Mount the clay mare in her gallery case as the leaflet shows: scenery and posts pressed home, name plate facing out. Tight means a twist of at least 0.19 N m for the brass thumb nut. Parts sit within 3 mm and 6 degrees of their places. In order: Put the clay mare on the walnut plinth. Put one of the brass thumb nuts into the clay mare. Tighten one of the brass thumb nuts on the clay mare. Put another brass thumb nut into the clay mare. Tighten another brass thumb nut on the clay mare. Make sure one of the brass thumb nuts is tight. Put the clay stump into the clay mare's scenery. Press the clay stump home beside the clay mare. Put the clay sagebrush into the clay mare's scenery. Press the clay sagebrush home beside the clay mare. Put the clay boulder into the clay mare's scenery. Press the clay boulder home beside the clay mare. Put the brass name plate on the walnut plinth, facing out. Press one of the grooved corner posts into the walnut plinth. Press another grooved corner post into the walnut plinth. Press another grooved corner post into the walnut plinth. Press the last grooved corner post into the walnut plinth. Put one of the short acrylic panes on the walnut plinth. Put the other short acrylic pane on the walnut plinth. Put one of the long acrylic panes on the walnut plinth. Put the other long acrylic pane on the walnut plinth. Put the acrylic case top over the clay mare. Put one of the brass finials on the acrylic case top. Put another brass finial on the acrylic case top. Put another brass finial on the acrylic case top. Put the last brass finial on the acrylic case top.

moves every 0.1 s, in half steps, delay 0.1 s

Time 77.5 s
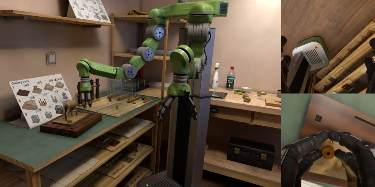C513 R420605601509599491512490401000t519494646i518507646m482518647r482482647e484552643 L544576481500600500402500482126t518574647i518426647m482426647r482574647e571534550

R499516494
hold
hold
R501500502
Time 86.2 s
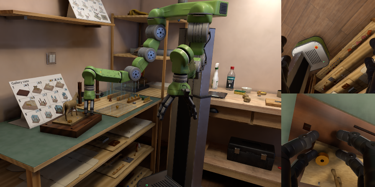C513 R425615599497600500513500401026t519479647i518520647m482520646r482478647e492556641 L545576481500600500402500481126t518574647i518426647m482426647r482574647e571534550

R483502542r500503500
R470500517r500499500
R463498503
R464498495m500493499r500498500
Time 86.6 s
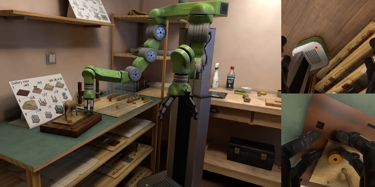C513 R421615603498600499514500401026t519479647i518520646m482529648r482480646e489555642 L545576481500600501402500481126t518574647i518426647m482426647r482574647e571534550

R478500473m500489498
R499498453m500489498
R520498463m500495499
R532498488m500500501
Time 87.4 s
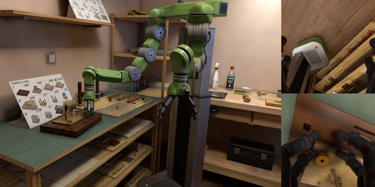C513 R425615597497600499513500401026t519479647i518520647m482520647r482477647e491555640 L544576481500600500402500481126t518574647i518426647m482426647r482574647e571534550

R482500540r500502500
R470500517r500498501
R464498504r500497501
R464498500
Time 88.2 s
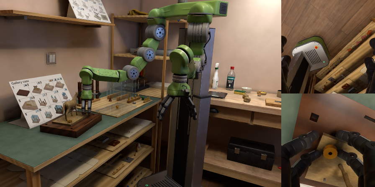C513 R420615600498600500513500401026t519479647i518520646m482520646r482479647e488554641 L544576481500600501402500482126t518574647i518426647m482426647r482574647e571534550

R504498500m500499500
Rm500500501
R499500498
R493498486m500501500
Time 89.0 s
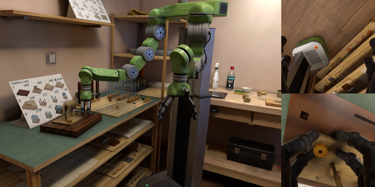C513 R420615596497600500514500401026t519479647i518520646m482520647r482470648e486552638 L544576481500600500402500482126t518574647i518426647m482426647r482574647e571534550

R538498505r500513497
R523498529r500515497
R503498550r500514496
R485500541r500504499
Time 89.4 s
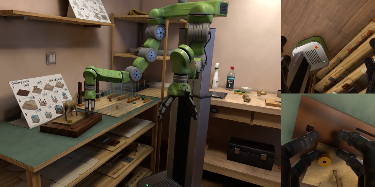C513 R425615600497600500514500401026t519479647i518520647m482521646r482481646e492556641 L545576481500600501402500481126t518574647i518426647m482426647r482574647e571534550

R472502516r500497501
R465500502r500495502
R464500495
R479500475m500492499
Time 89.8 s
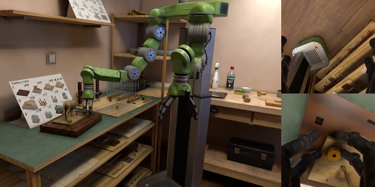C513 R419615602498600500514500401026t519479647i518520647m482527648r482480647e487554641 L545576480500600501402500481126t518574647i518426647m482426647r482574647e571534550

R499500453m500491498r500499500
R520496463m500496499
R532496488m500499500
R541500502m500501500
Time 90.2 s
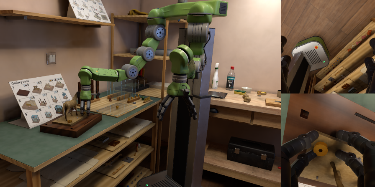C513 R419615596497600500514501401026t519478647i518520647m482520646r482472648e486552638 L544576481500600500402500482126t518574647i518426647m482426647r482574647e571534550

R539500507r500511498
R523498529m500501500r500513497
R502498548r500512497
R482500540r500502499
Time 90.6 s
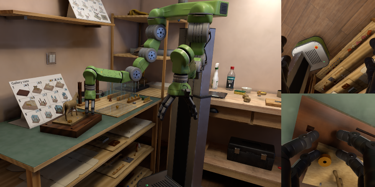C513 R425615600497600500514500401026t519479647i518520647m482520646r482480646e492556641 L545576481500600501402500481126t518574647i518426647m482426647r482574647e571534550

R472502516r500498501
R466500504r500496501
R465500497
R479500475m500492499
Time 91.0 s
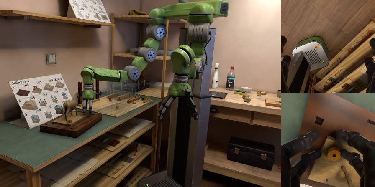C513 R420615602498600499514500401026t519479647i518520647m482528647r482480646e489555642 L545576480500600501402500481126t518574647i518426647m482426647r482574647e571534550

R499500453m500491499
R520498463m500495499
R531496487m500499500
R540498500m500501500r500506499
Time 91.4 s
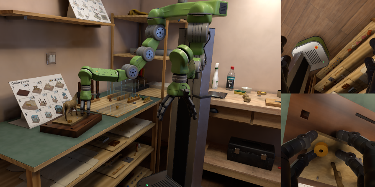C513 R419615596497600500514501401027t519478647i518520647m482519646r482472648e486552638 L544576481500600500402500482126t518574647i518426647m482426647r482574647e571534550

R539498507r500511498
R523498529r500513498
R503500550m500501500r500512497
R485502541r500503499
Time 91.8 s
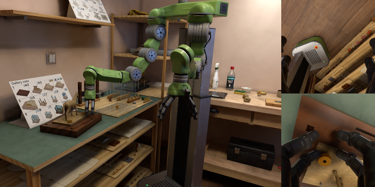C513 R425615601497600500514500401026t519479647i518520647m482520646r482481646e492557642 L545576481500600501402500481126t518574647i518426647m482426647r482574647e571534550

R470500517r500498500
R465498502
R464498495r500497501
R479500472m500491499
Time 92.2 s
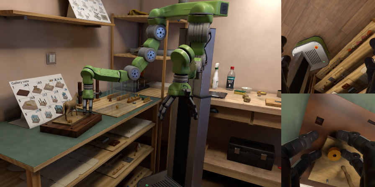C513 R419615602498600500514500401026t519479647i518520647m482528648r482480646e487554641 L545576480500600501402500481126t518574647i518426647m482426647r482574647e571534550

R497498454m500490498
R518498464m500495499
R532496488m500499500
R541498502m500502500r500506499
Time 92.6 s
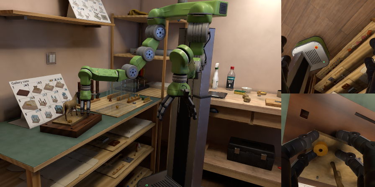C513 R420615596497600500514500401026t519479647i518520647m482519646r482470648e487553638 L544576481500600500402501482126t518574647i518426647m482426647r482574647e571534550

R541500506r500511498
R523500529r500513497
R503500550r500512497
R483500542r500503499
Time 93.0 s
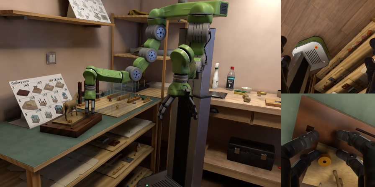C513 R425615600497600500514500401026t519479647i518520647m482521646r482480646e492556641 L545576481500600501402500481126t518574647i518426647m482426647r482574647e571534550

R470498517r500498501
R465498502m500499500
R464500495r500497501
R479500472m500491499
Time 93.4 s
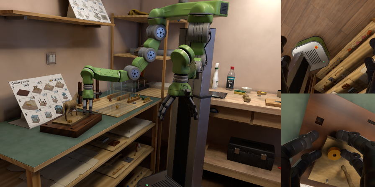C513 R420615602498600500514500401026t519479647i518520647m482528648r482480647e489555642 L545576480500600501402500481126t518574647i518426647m482426647r482574647e571534550

R499500453m500490499
R520498463m500495499
R532498488m500499500
R541498502m500502500r500506499
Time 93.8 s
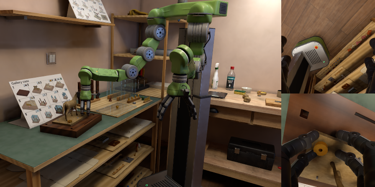C513 R419615596497600500514501401026t519479647i518520647m482519646r482471648e486552638 L544576481500600500402501482126t518574647i518426647m482426647r482574647e571534550

R541500506r500511498
R523500529r500513497
R503500550r500512497
R482500540r500503499
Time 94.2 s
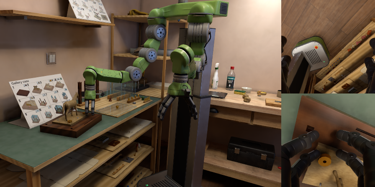C513 R425615600497600500514500401026t519479647i518520647m482521647r482480646e492556641 L545576481500600501402500481126t518574647i518426647m482426647r482574647e571534550

R470500517r500498501
R465498502
R465498497m500495499
R480500474m500491498
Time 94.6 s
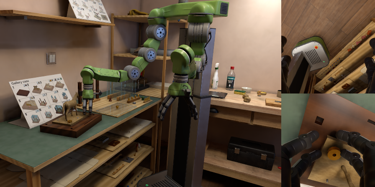C513 R420615602498600500514500401026t519479647i518520647m482528648r482480647e489555642 L545576480500600501402500481126t518574647i518426647m482426647r482574647e571534550

R499500453m500490498r500499500
R520498463m500495499
R532498488m500500501
R541500502m500502501
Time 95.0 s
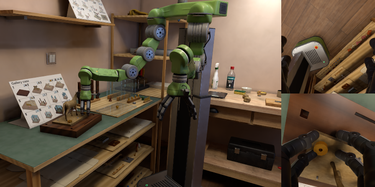C513 R419615596497600500514500401026t519479647i518520647m482519646r482472648e486552638 L544576481500600500402501482126t518574647i518426647m482426647r482574647e571534550

R541500506r500511498
R523498529m500501500r500513497
R503498550r500512497
R482500540r500503499
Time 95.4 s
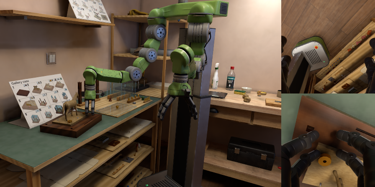C513 R425615600497600500514500401026t519479647i518520647m482521647r482480646e492556641 L545576481500600501402500481126t518574647i518426647m482426647r482574647e571534550

R472502516r500498501
R465500502
R466500499m500495499r500497501
R488500490m500491498
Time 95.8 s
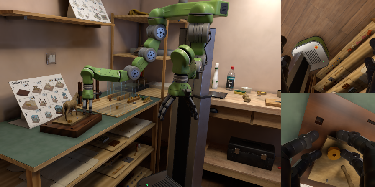C513 R419615602498600500514500401026t519479647i518520647m482528648r482480647e487554641 L545576480500600501402500481126t518574647i518426647m482426647r482574647e571534550

R513500482m500490498
R518498487m500492498
Rm500497499
Rm500501500
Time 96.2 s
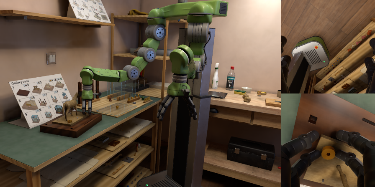C513 R421615599497600500514500401026t519479647i518520647m482519646r482479647e488554640 L544576481500600500402500482126t518574647i518426647m482426647r482574647e571534550

hold
R500500500m500502501
hold
R501490502
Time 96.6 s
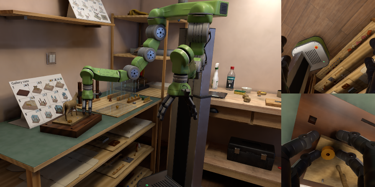C513 R421615599498600500514500401026t519479647i518520647m482520646r482479647e488554640 L544576481500600501402500481126t518574647i518426647m482426647r482574647e571534550

R503476501
R510470502500496500500t500499500i500502500m500501500r500499500
R522476500500488500500
R535484498501472497500i500501500
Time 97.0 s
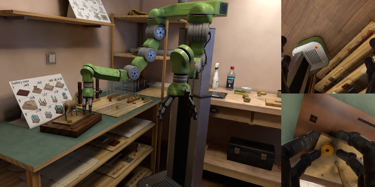C513 R422611599497600500516500401027t519478647i518521647m482521647r482479647e489554640 L544576481500600500402500481126t518574647i518426647m482426647r482574647e571534550

R542486495503454496500
R545488496503442496500e523514502
R544490494504436498500e524514504
R542492495504434498500e521508503
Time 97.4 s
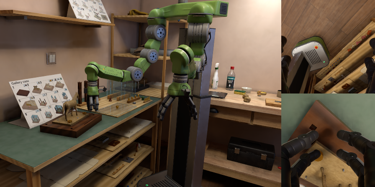C513 R432608598499600501553501415028t519478647i518522647m482522647r482478647e495557642 L544576481500600501402500481126t518574647i518426647m482426647r482574647e571534550

R540492496504434498500e518504500
R538496496505434497500e518506500
R537498497505434497500
R536498496504434498500
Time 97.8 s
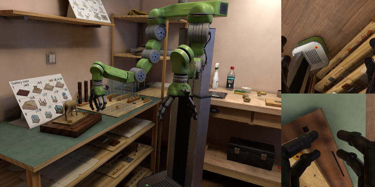C513 R439607597499600503583503444028t519478647i518522647m482522647r482478647e499558642 L544576481500600501402500481126t518574647i518426647m482426647r482574647e571534550

R537502497504436498500
R535502498504434498500
R533502499504434500500
R532502497503434501500
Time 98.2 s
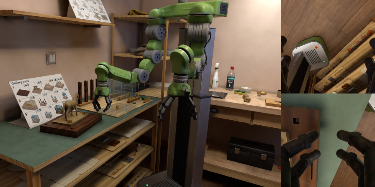C513 R446607596498600505599503489028t519478647i518522647m482522647r482478647e503560643 L544576481500600501402500481126t518574647i518426647m482426647r482574647e571534550

R532504497503436501500
R533504499503436501500
R534504501503434501500
R534506501501434502500
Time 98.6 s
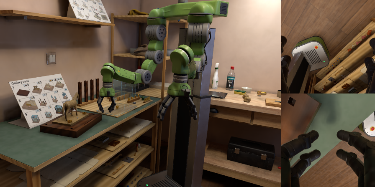C513 R453608595494600505591504541028t519478647i518522647m482522647r482478647e510561646 L544576481500600501402500481126t518574647i518426647m482426647r482574647e571534550

R532506502501434502500
R533504504501436502500
R533504504499436503500
R535504503499434503500
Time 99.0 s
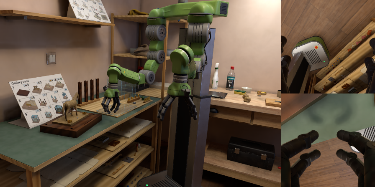C513 R459609595491600503567504574028t519478647i518522647m482522647r482478647e515562650 L544576481500600501402500481126t518574647i518426647m482426647r482574647e571534550

R535502503499434503500
R535502503499436503500
R537502502499436503500
R537502502497434504500
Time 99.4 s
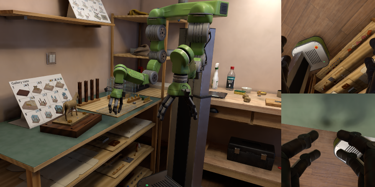C513 R467610595488599496519506598028t519478647i518522647m482522647r482478647e522563657 L544576481500600501402500481126t518574647i518426647m482426647r482574647e571534550

R538502501496434502500
R541502502496436502500
R543500501496436502500
R540500500496442502500
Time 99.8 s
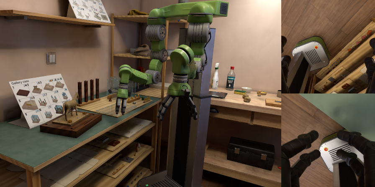C513 R474611595489599490478508597028t519478647i518522647m482522647r482478647e526564662 L544576481500600501402500481126t518574647i518426647m482426647r482574647e571534550

R536500500498452501500
R530500501498466501500
R525500501498478501500
R516500501500488500500
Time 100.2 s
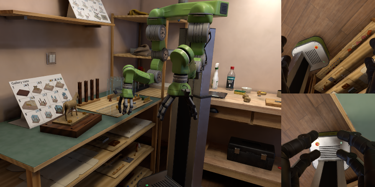C513 R482611595492599486449508585028t519478647i518522647m482522647r482478647e529563666 L544576481500600501402500481126t518574647i518426647m482426647r482574647e571534550

hold
R501500502499498498500
hold
hold
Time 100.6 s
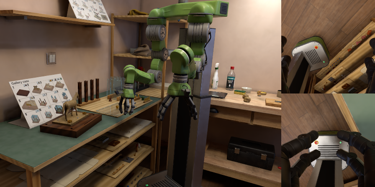C513 R483611595493599485445509583028t519478647i518522647m482522647r482478647e530563667 L544576481500600501402500481126t518574647i518426647m482426647r482574647e571534550

hold
hold
R502498504
R500498504
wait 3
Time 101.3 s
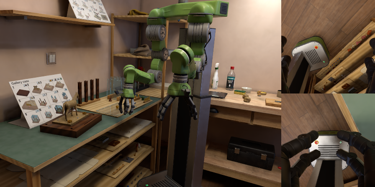C513 R483611595493599485445509583028t519478647i518522647m482522647r482478647e530563667 L544576481500600501402500481126t518574647i518426647m482426647r482574647e571534550

B502502497
B507507490
B514514478
B522521466
B530528455
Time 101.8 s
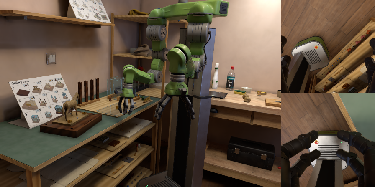C513 R481610595493599485448509585028t519478647i518522647m482522647r482478647e530563664 L539575479500600500401500484126t518574647i518426647m482426647r482574647e567534546

B537534446
B543539438
B548542432
B551545427
